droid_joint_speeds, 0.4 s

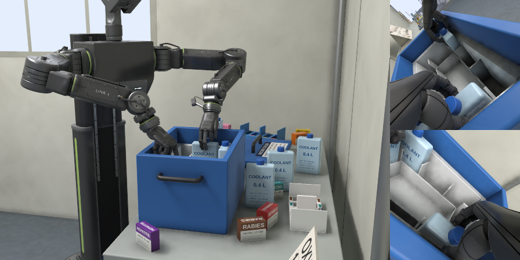R joints 91 44 -108 103 69 -45 35, 536 -124 177, -10 -5 -99, 82 56 -11, 29, tips 13 18 104, 20 60 105, 5 60 105, -9 36 47, -18 36 43. L joints 89 51 -108 116 74 -44 16, 459 113 176, -7 8 -99, -57 81 11, 29, tips 13 -18 105, 19 -59 106, 5 -59 105, -9 -36 47, -18 -35 43. Torso joints 698. Base. Camera 1564 -883 580, -74 63 -23, 65 76 0

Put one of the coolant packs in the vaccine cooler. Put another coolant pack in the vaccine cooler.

[0.00, 0.00, 0.00, -0.01, 0.00, 0.00, 0.00, 0.61, -0.008, -0.070, 0.022, 0.003, 0.041, 0.010, -0.001, 0.039, 0.014, 0.000, 0.000, 0.000, 0.000, 0.000, 0.000, 0.00, 0.00, 0.00, -0.01, 0.01, 0.00, -0.01, 0.61, -0.005, 0.068, 0.020, 0.001, -0.039, 0.009, 0.002, -0.040, 0.013, 0.000, 0.000, 0.000, 0.000, 0.000, 0.000, 0.000, 0.000, 0.000, 0.000]
